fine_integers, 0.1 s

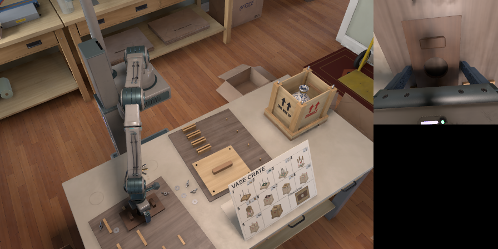R -255 -594 29, -5 0 -100, 7 -100 0, 110. Base. Camera -326 -1255 1361, 29 57 -77, 86 -51 -5
-25516,-59386,2936,-31376,-1070,843,11000,0,0,0

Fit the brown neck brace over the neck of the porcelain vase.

-25507,-59402,2349,-31389,-1070,855,11000,-10,0,1
